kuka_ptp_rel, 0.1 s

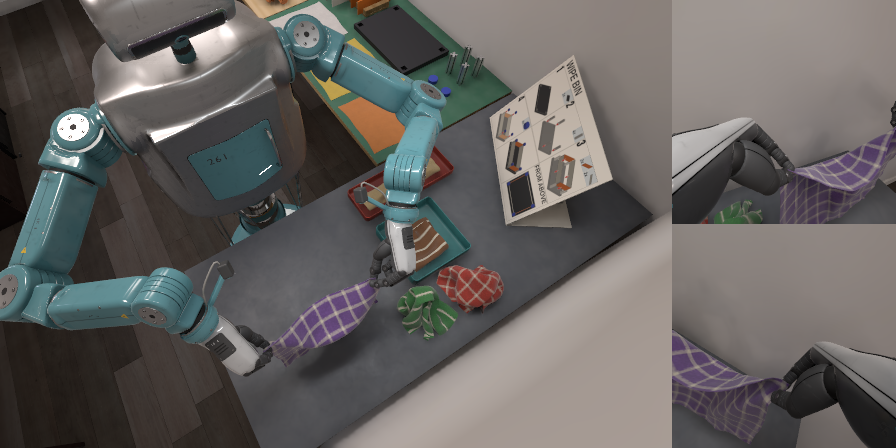R joints 81 44 -67 106 59 -72 66, 555 -136 1073, 0 31 -95, 100 1 0, 0, tips 17 42 123, 17 52 124, 7 45 63. L joints 63 42 -48 107 59 -63 66, 554 107 1073, 1 -62 -79, -100 -1 0, 0, tips 10 -43 122, 17 -49 123, 6 -45 63. Torso joints 334. Base. Camera 719 -42 1781, -40 19 -90, 52 86 -5

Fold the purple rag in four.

; hold
